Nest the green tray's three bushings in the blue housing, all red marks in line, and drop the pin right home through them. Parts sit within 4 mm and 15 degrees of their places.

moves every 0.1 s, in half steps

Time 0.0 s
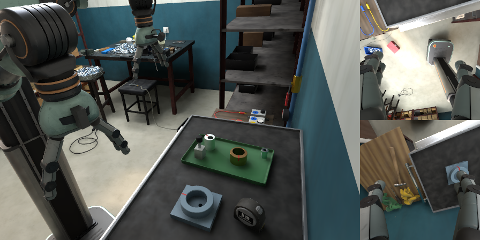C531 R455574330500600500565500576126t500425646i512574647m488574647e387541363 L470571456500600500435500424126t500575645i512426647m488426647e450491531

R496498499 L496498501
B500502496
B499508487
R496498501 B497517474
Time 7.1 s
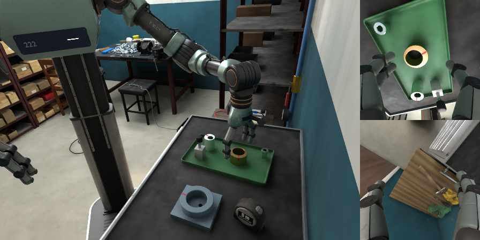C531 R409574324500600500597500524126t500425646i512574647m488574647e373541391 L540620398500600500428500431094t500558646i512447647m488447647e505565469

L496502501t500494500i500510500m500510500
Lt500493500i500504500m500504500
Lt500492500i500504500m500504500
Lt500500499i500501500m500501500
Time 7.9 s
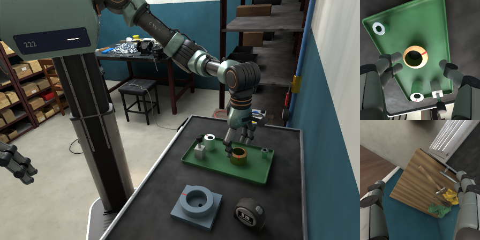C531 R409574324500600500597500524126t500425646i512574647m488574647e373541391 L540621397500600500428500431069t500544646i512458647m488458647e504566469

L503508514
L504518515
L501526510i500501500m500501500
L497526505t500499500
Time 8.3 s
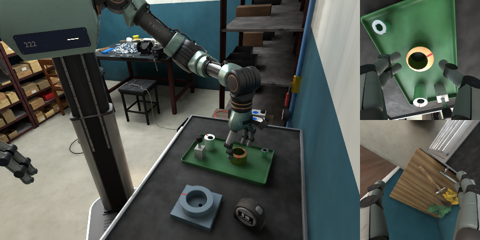C531 R409574324500600500597500524126t500425646i512574647m488574647e373541391 L541626400500600500428500431069t500544646i512458647m488458647e504566471

L496522501t500491499i500507499m500507499
L496512501t500496500i500504500m500504500
Lt500490500i500511500m500511500
L497498503t500494500i500504500m500504500
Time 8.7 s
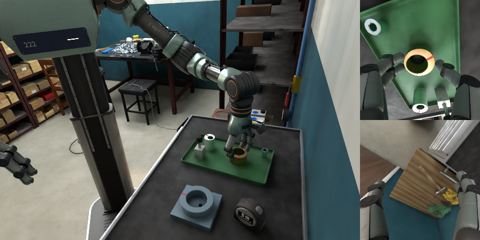C531 R409574324500600500597500524126t500425646i512574647m488574647e373541391 L541628400500600500428500431053t500535646i512465647m488466647e503567470

Lt500484497i500512498m500512498
Lt500498500i500502500m500502500
Lt500488497i500510498m500509498
Lt500478493i500518496m500517496
Lt500472491i500522495m500522495
L498484500500502500500t500473491m500521495
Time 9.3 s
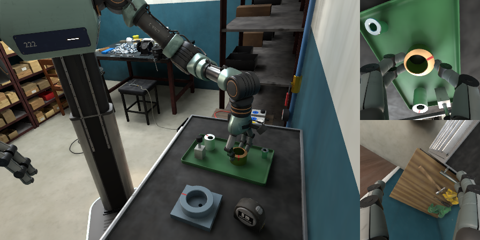C531 R409574324500600500597500524126t500425646i512574647m488574647e373541391 L541628400500600500427500431048t500532645i512467646m488468646e503567470

L496466501t500473491i500522495m500522495
L490450494500512500500i500522494
L481442482500526498500
L463450462500550498500
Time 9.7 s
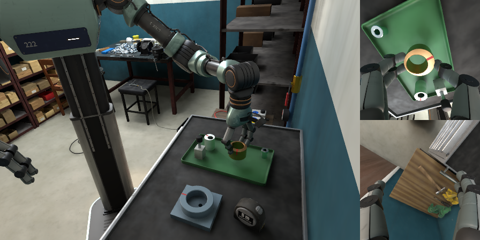C531 R409574324500600500597500524126t500425646i512574647m488574647e373541391 L538619397501600500418500442048t500532645i512467646m488468646e504566470

L449468445500572500500
L439484433500586502500
L436488430500590500500
L436490430500592500500
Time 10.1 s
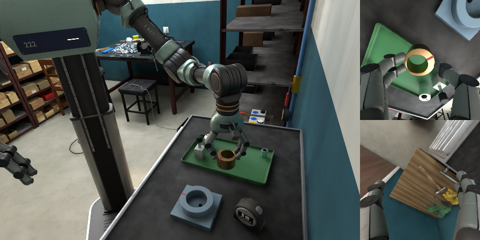C531 R409574324500600500597500524126t500425646i512574647m488574647e373541391 L526616382500600501400500502048t500532645i512467646m488468646e496570457

L437488432500592500500
L435488432498592500500
L435488432498592500500
L437490432498588500500
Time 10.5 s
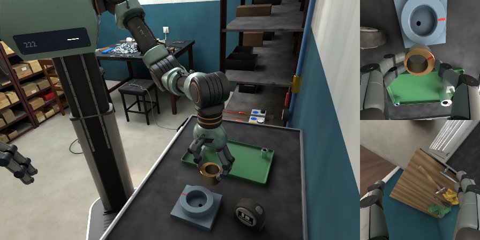C531 R409574324500600500597500524126t500425646i512574647m488574647e373541391 L513615366500600500424500565048t500532645i512467646m488468646e485570442

L439492433500576498500
L449496445500552498500
L461500461500528500500
L481502482
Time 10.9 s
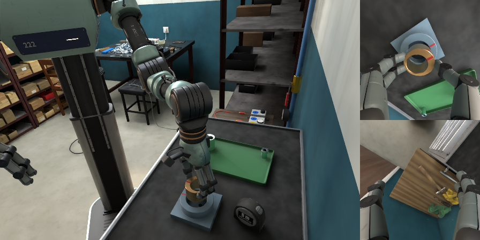C531 R409574324500600500597500523126t500425646i512574647m488574647e373541391 L503616355500600501449499586048t500532645i512467646m488468647e476567430

hold
L497496503498500500500
hold
hold
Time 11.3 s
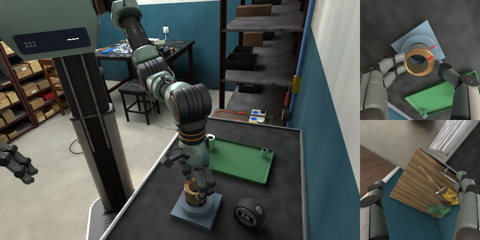C531 R409574324500600500597500524126t500425646i512574647m488574647e373542391 L503616355500600500449500586048t500532645i512467646m488468647e475567430

L499500502
L501506504496498501500
L501510506
L500508506
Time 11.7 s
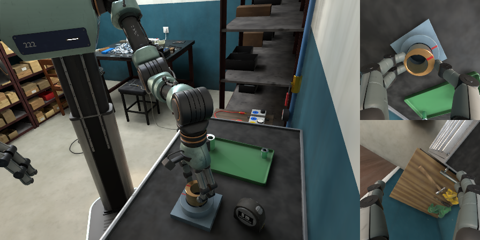C531 R409574324500600500597500523126t500425646i512574647m488574647e373541391 L504619355499600499449501586048t500532645i512467646m488468647e476568431

L497508505
L497510503
L497514503
L497520503
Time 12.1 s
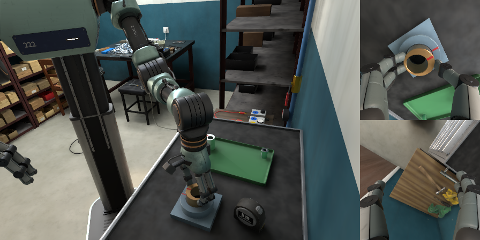C531 R409574324500600500597500524126t500425646i512574647m488574647e373541391 L504623355499600499449501586048t500532645i512467646m488468647e476568431

L497516503
L499508502
L497502503
hold
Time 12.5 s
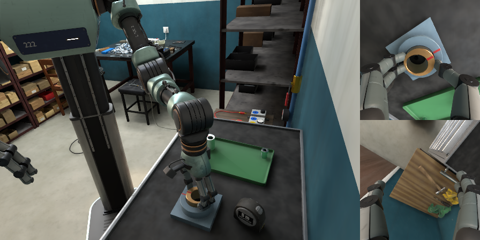C531 R409574324500600500597500524126t500425646i512574647m488574647e373541391 L504625355500600498449501586048t500532645i512467646m488468646e475568431

hold
hold
Lt500474492i500521495m500520495
L499502502t500487497i500510498m500510498
Lt500501500i500499500m500500501
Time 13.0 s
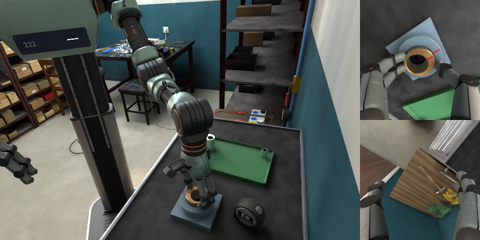C531 R409574324500600500597500524126t500425646i512574647m488574647e373541391 L504625355500600498449501586048t500533645i512467647m488468646e475568431

Lt500502500i500498500m500498500
Lt500502500i500497500m500497500
Lt500503500i500497500m500496500
Lt500505500i500496500m500494500
Lt500505500i500496500m500494500
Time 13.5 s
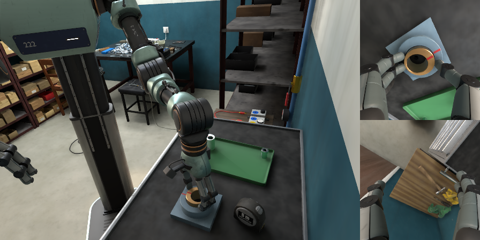C531 R409574324500600500597500524126t500425646i512574647m488574647e373541391 L504625355500600498449501586055t500537645i512463646m488465646e475568431

Lt500505500i500496500m500494500
Lt500504501m500495501
Lt500504501i500497500m500496501
L497488503i500495500m500494500
